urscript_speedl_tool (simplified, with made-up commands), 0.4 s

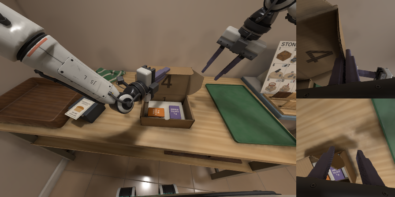R 289 247 400, -19 96 19, 78 26 -57, 54. L 83 235 401, 64 3 77, 0 -100 4, 2. Base. Head -3 46. Camera 459, 0 72 69, 100 0 0

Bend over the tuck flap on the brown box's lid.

right: speedl(in_tool([0.000, 0.000, 0.000, 0.00, 0.00, 0.00]), a=5)
right: rq_move(148)
left: speedl(in_tool([-0.070, 0.040, -0.099, 0.52, 0.00, -0.36]), a=5)
left: rq_move(255)
set_base([0.000, 0.000, 0.000])
set_head([0.00, 0.00])
